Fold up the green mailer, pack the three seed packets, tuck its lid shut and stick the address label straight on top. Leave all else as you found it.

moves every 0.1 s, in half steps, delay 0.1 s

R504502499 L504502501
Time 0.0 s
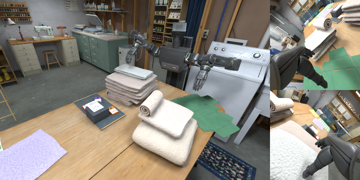C531 R499592522500600500437500422081t513490603i518589604m503590605r489590602l476588586e504550611 L613610454500600499562501578081t513510603i518411604m503410605r489410602l476412586e701587495

R504496499 L504496499
R502488500e486506531 L504488497e481454487
R504474499e486492531 L504474497e481442487
R502458500e486474531 L504460499e481424487
R504444499e487464531 L504446499e481412487
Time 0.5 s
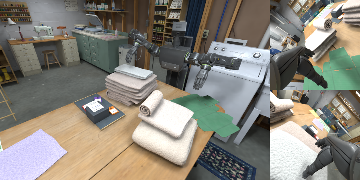C531 R499589522500600500437500422081t513490603i518589604m503590605r489590602l476588586e504549611 L613608454500600499562501578081t513510603i518411604m503410605r489410602l476412586e701586496

R504430499e487458531 L504432499e479406488
R504432499e487458531 L504432497e479404488
R504436499e487460531 L504436497e479406488
R502442498e486462531 L504442499e479410488
R502442498e486462531 L504444499e479410488
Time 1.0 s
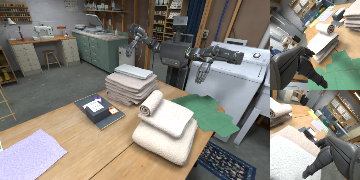C531 R499577522500600500437500422081t513490603i518589604m503590605r489590602l476588586e504538611 L613595454500600499562501578081t513510603i518411604m503410605r489410602l476412586e701574496

R502442498e486462531 L504442499e479410488
R504444499e484464534 L504446499e479410488
R504446499e484464534 L504446497e479410488
R504446499e484464534 L504446497e479410488
R504446499e484464534 L504446497e479410488
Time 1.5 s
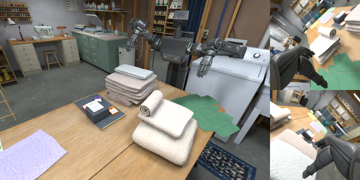C531 R499566522500600500437500422081t513490603i518589604m503590605r489590602l476588586e504527611 L613584454500600499562501578081t513510603i518411604m503410605r489410602l476412586e701563496

R504446499e484462534 L504446499e479410488
R504442499e484460534 L504442499e479406488
R504440499e484458534 L504442499e479404488
R504444499e484460534 L504446497e479406488
R504456497e482466534 L504456497e481412487
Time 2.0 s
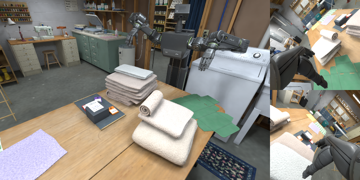C531 R499555522500600500437500422081t513490603i518589604m503590605r489590602l476588586e504515611 L613573454500600499562501578081t513510603i518411604m503410605r489410602l476412586e701552496

R504472497e482482534 L506472497e480428490
hold
R502494500
L504498499
hold
hold
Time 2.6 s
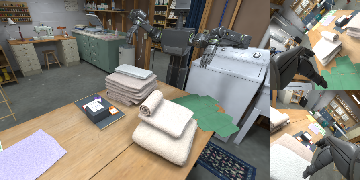C531 R499550522500600500437500422081t513490603i518589604m503590605r489590602l476588586e504508611 L613569454500600499562501578081t513510603i518411604m503410605r489410602l476412586e702545496

hold
hold
B500506499
B500517496
B499530493
B499541491
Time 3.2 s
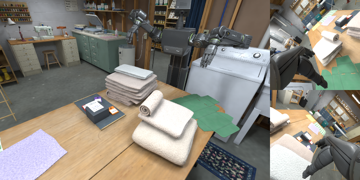C531 R501550521501600499437500423081t513490603i518589604m503590605r489590602l476588586e506508609 L615568452500600499563501578081t513510603i518411604m503410605r489410602l476412586e704546494

L513502492 B499551490
B499559488
B499565488
R481512497 B499570489
B500568486
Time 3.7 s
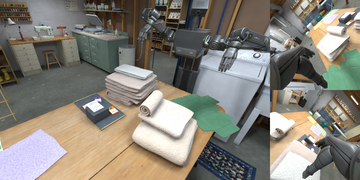C531 R525548506499600500434499425081t513490603i518589604m503590605r489590602l476588586e526509599 L636569433499600500566501575081t513510603i518411604m503410605r489410602l476412586e719544474

B500562486
B499555487
B499548489
B499539491
B499528494
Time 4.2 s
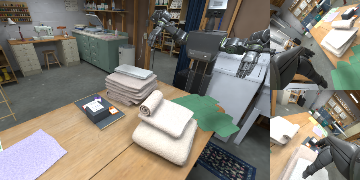C531 R541549494500600500431500428081t513490603i518589604m503590605r489590602l476588586e550511588 L649568415500600499569501572081t513510603i518411604m503410605r489410602l476412586e736541449

B500516497
hold
hold
hold
hold
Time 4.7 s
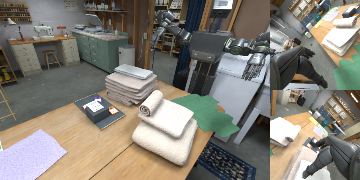C531 R544550490500600500430500429081t513490603i518589604m503590605r489590602l476588586e556511583 L651568411500600499570501572081t513510603i518411604m503410605r489410602l476412586e740541443

hold
hold
hold
hold
hold
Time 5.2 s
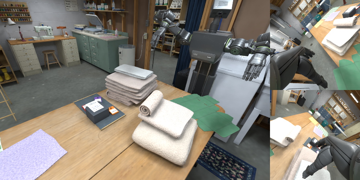C531 R545550489500600500430500429081t513490603i518589604m503590605r489590602l476588586e556511583 L652569411500600499570501572081t513510603i518411604m503410605r489410602l476412586e741541443

hold
hold
hold
B500503500
B501513500
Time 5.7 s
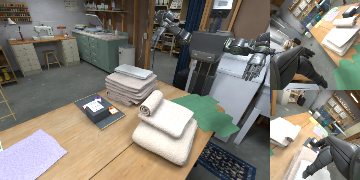C531 R545550490500600500430500429081t513490603i518589604m503590605r489590602l476588586e556511583 L652568411500600499570501572081t513510603i518411604m503410605r489410602l476412586e741541443

B503523500
B503527500
B502519500
hold
hold
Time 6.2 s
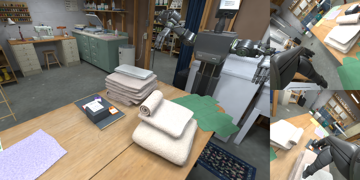C531 R552550480499600501430500429081t513490603i518589604m503590605r489590602l476588586e562511576 L659569402499600500570500572081t513510603i518411604m503410605r489410602l476412586e747541436

hold
hold
hold
hold
hold
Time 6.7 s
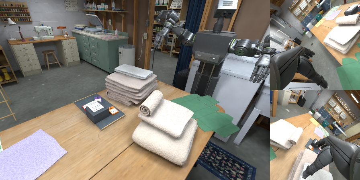C531 R550550483500600500430500429081t513490603i518589604m503590605r489590602l476588586e562511576 L657568404500600499570501572081t513510603i518411604m503410605r489410602l476412586e746541436

hold
hold
hold
hold
hold
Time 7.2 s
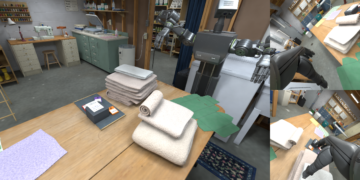C531 R550550483500600500430500429081t513490603i518589604m503590605r489590602l476588586e562511576 L657568404500600499570501572081t513510603i518411604m503410605r489410602l476412586e747541436

hold
L500500502
R501492504e502488498 L501490504e498484498
R501476504e502472498 L501476504e498470498
R501456504e502454498 L501456504e498452498
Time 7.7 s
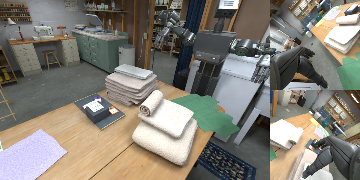C531 R550549483500600500430500429081t513490603i518589604m503590605r489590602l476588586e562511576 L657568404500600499570501572081t513510603i518411604m503410605r489410602l476412586e747541436

R501440504e504442497 L501440504e496438499
R501434504e504438497 L501434504e496434499
R500438502e504440497 L500436502e496434499
R500444502e501442496 L500444502e496438499
R500446502e501442496 L500444502e496438499
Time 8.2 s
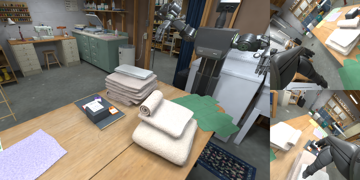C531 R550537483500600500430500429081t513490603i518589604m503590605r489590602l476588586e562501576 L657556404500600499570501572081t513510603i518411604m503410605r489410602l476412586e746531436

R500448502e500442498 L500448502e498440498
R501448504e500440498 L501448504e498438498
R503454504e500440498 L501454504e500440500
R503468504e500456498 L501468504e500452500
hold
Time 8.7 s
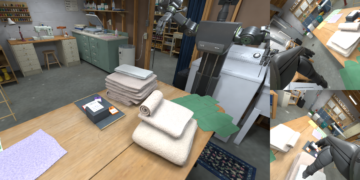C531 R550527483500600500430500429081t513490603i518589604m503590605r489590602l476588586e562490576 L657546404500600499570501572081t513510603i518411604m503410605r489410602l476412586e746520436

hold
hold
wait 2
R501500504
Lm500501500
Li498500500m500516499r500509501l500502501
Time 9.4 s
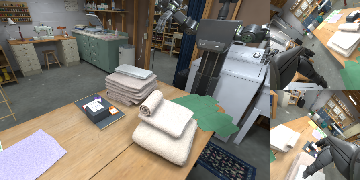C531 R551526482500600500430500429081t513490603i518589604m503590605r489590602l476588586e562487576 L657545404500600499570501572081t513510603i518411604m503410605r489410602l476412586e747517436

Li497500500m500537488r500536496l502520506
Li496500500m501548468r502554473l505545497
Li497500500m502537463r502545457l506552474
Li498500500m502517472r502522461l504535460
Lr501504479
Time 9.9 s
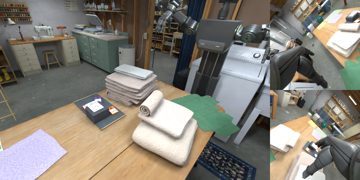C531 R550526482500600500430500429081t513490603i518589604m503590605r489590602l476588586e562487576 L657545404500600499570501572063t513510603i514411604m504459578r491463579l480455584e747517436

Lm500502494l500501487
Lm500500496l501500498
Rm500499500 Lr500500497l500499498
Ri498500500m500484499r500491501l500498501 Lr500500498l501500498
Ri496500500m500463488r500464495l502480506 Lr500500498
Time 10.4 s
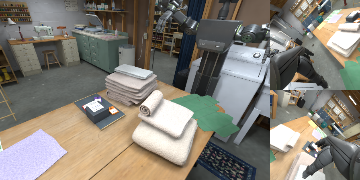C531 R550526483500600500430500429081t513490603i518589604m503589605r489590602l476588586e562487576 L657545404500600499570501572061t513511603i513411604m505463563r492467558l482468553e747517436

Ri496500500m501452468r502446473l505455497 Ll500500499
Ri497500500m502463463r502455456l506448474
Rm502483472l504465460
Rr501496480
Rm500498494l500499487
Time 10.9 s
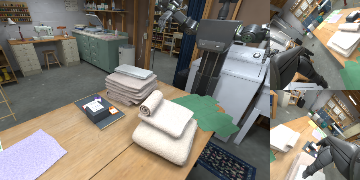C531 R550526483500600500430500429061t513490603i513589604m505537570r491533564l482532566e562487576 L657544404500600499570501572061t513511603i513411604m505463563r492467556l482468550e747517436

Rm500500496r500500498l501500498
Rr500501496l500501497 L500500502
Rr500501497l500501497 L498502500498504498500
L495504495497508494500
Rr500500499 L488506492494514491500e477486488
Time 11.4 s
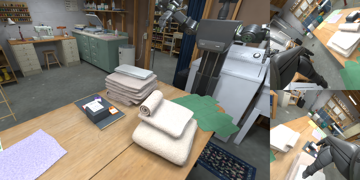C531 R550526483500600500430500429061t513489603i513589604m505537563r492534556l482533551e562487576 L657544404500600499570501572061t513511603i513411604m505463563r492467556l482468550e747517436

L481510487493522487500e468482484
L470516483491530483500e461482479
L459522479490538479500e452480474
L445530480488546478500e437486467
L432540482488554478500e426494463
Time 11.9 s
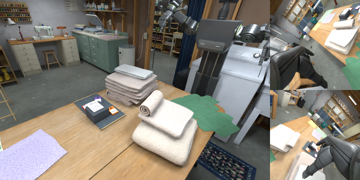C531 R550526483500600500430500429061t513489603i513589604m505537563r492534556l482533550e562487576 L653546400509599494580497560061t513511603i513411604m505463563r492467556l482468550e741515433

L418554487490562479500e413506459
L405568491493568483500e407522459
L394586500495574487500e397540458
L384604512499576492500e395562463
L380622525502578498500e394584469
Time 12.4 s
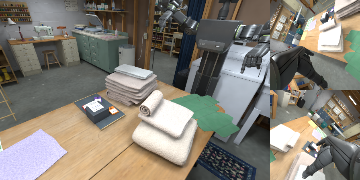C531 R550526483500600500430500429061t513489603i513589604m505537563r492534556l482533550e562487576 L638557396518597482596486523061t513511603i513411604m505463563r492467556l482468550e725516425

Re500500498 L381636537505574505500e396608479
L381644549509566515500e403626492
L383646559511554524500e412640506
L390646565514540532500e423652523
L405644567518526533500e438656540
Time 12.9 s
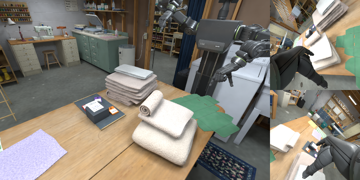C531 R550526483500600500430500429061t513489603i513589604m505537563r492534556l482533550e562487576 L613582403505598480596490476061t513511603i513411604m505463563r492467556l482468550e705537421

L425646565520514533500e453656554
L446648561522504530500e468650567
L470648557521496527500e482640577
L489646551522488522500e493626581
L507640546521484516500e503610581
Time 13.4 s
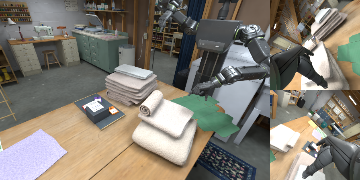C531 R550526483500600500430500429061t513489603i513589604m505537563r492534556l482533550e562487576 L597610415483598494593513465061t513511603i513411604m505463563r492467556l482468550e696567431

L518630541518484511500e508592576
L525614534514484508500e511574569
L526594530511486504500e511556557
L524570522509488502500e510540543
L517546515
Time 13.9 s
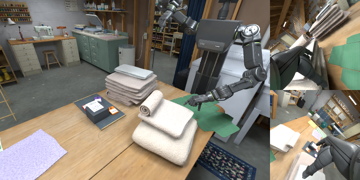C531 R550526483500600500430500429061t513489603i513589604m505537563r492534556l482533550e562487576 L600634423475597504594525477061t513511603i513411604m505463563r492467556l482468550e697585446

hold
hold
L502504502
hold
hold
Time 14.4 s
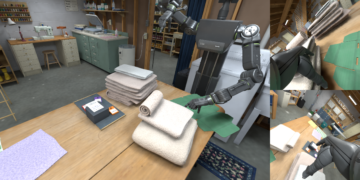C531 R550526483500600500430500429061t513489603i513589604m505537563r492534556l482533550e562487576 L602640425475597505595526480061t513511603i513411604m505463563r492467556l482468550e698588449

hold
hold
L500502502
L502502502
hold
L502502502
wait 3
R502508500502498500500
R506522497504492501500
R508544490511484502500
R515570483517476503500
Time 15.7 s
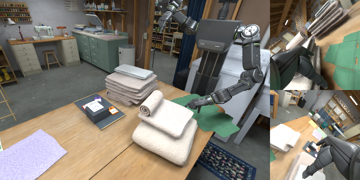C531 R550527482500600501431501427061t513489603i513589604m505537563r492534556l482533550e562488575 L602640425475597505595526480061t513511603i513411604m505463563r492467556l482468550e698589450

R520596478525466501500e479536451
R530624474529456503500e471554442
R542648472533444500500e467572435
R554670476535434500500e468588429
R572690480534426496500e470604426
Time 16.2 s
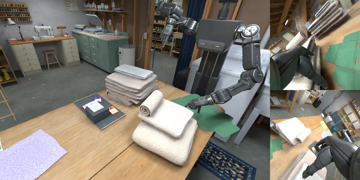C531 R555548478496598519453514413061t513489603i513589604m505537563r492534556l482533550e557495567 L602640425475597505595526480061t513511603i513411604m505463563r492467556l482468550e698588450

R589706487533418494500e474622428
R609716496530410488500e481640430
R630720508525404483500e490660437
R650718521520402478500e503670449
R669712533513402473500e517684462
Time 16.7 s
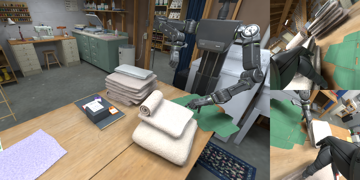C531 R574589477485593535509536407061t513489603i513589604m505537563r492534556l482533550e552519552 L602640425475597505595526480061t513511603i513411604m505463563r492467556l482468550e698588450

R688700546506402468500e534688473
R702682556499406464500e549690491
R710660564490412459500e564684506
R715638570484420458500e577676522
R713612572480428457500e588664534
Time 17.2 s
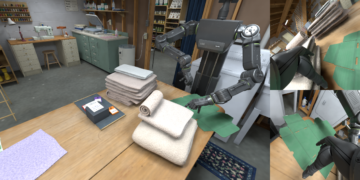C531 R611626485485595527570529435061t513489603i513589604m505537563r492534556l482533550e559556547 L602640425475597505595526480061t513511603i513411604m505463563r492467556l482468550e698588450

R707588571476436458500e596648543
R696566567474446458500e599628551
R679546564472454460500e598610555
R661530557473464464500e594590556
R639518549474472468500e585572553
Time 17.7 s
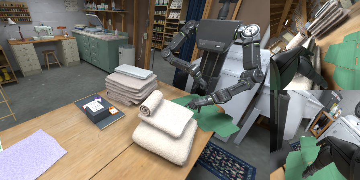C531 R650641498505599509594498467061t513489603i513589604m505537563r492534556l482533550e578585555 L602640425475597505595526480061t513511603i513411604m505463563r492467556l482468550e698588450

R618508541477480474500e576556549
R594504533482484479500e563542541
R570500526485490485500e547530532
R544500518490494490500e530518521
R524500510e514508512
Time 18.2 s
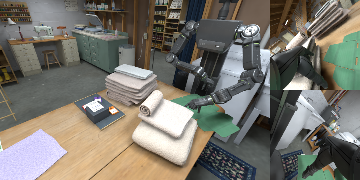C531 R671642505520598497596480481061t513489603i513589604m505537563r492534556l482533550e593597564 L602640425475597505595526480061t513511603i513411604m505463563r492467556l482468550e698588449

Re505502503
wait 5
R501504504
hold
hold
hold
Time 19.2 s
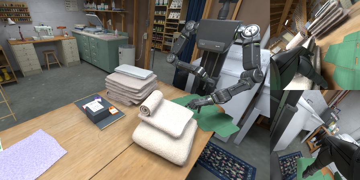C531 R673642505522597496596477482061t513489603i513589604m505537563r492534556l482533550e595598566 L602640425475597505595526480061t513511603i513411604m505463563r492467556l482468550e698588449

R496536501 L498534500
R493568497 L496566501
R493592497502502500500 L496590501500500502500
R495594495 L496594503
R495582497 L498582502
